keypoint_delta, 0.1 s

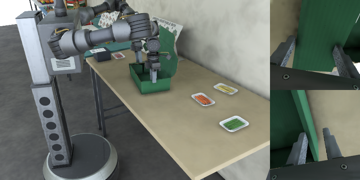R 83 602 1188, 0 100 1, 25 1 -97, 30. L 9 606 1470, 11 91 -40, 24 -42 -88, 70. Base. Camera 1517, -2 49 87, 100 3 0

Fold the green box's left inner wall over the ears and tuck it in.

R501508500499501503501500494 L507496473496516522499497511 B500500500
